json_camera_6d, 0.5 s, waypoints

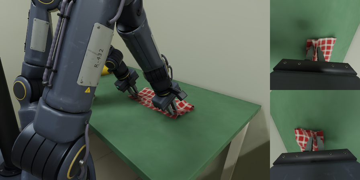R 155 82 677, 40 66 64, -65 70 -31, 15. L -1 16 839, 40 66 64, 64 -70 31, 13. Base. Camera 340, 3 -93 -36
{"right": {"position": [0.155, 0.082, 0.677], "rotation": [0.649, 0.293, -0.703, -0.649, 0.695, -0.309], "gripper": 0.015}, "left": {"position": [-0.001, 0.016, 0.839], "rotation": [-0.651, -0.288, 0.703, 0.645, -0.698, 0.311], "gripper": 0.013}, "base": [0.000, 0.000, 0.000]}

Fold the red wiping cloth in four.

{"right": {"position": [0.146, 0.081, 0.668], "rotation": [0.648, 0.292, -0.703, -0.647, 0.698, -0.307], "gripper": 0.020}, "left": {"position": [-0.010, 0.015, 0.829], "rotation": [-0.651, -0.288, 0.702, 0.644, -0.700, 0.309], "gripper": 0.021}, "base": [0.001, 0.000, 0.001]}
